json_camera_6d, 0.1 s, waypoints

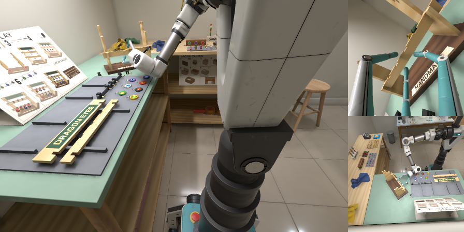R -268 -379 961, -45 -47 76, 6 83 55, 52, tips 0 -33 200, 28 16 199, -27 17 199. Base. Camera 1143, -5 -82 -58
{"arm": {"position": [-0.268, -0.379, 0.961], "rotation": [0.893, -0.291, 0.343, 0.061, 0.834, 0.548], "gripper": 0.052, "thumb": [0.000, -0.033, 0.200], "index": [0.028, 0.016, 0.199], "middle": [-0.027, 0.017, 0.199]}, "base": [0.000, 0.000, 0.000]}

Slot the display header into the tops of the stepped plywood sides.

{"arm": {"position": [-0.255, -0.365, 0.938], "rotation": [0.893, -0.284, 0.348, 0.053, 0.837, 0.545], "gripper": 0.052, "thumb": [0.000, -0.033, 0.200], "index": [0.028, 0.016, 0.199], "middle": [-0.028, 0.017, 0.199]}, "base": [0.000, 0.000, 0.000]}
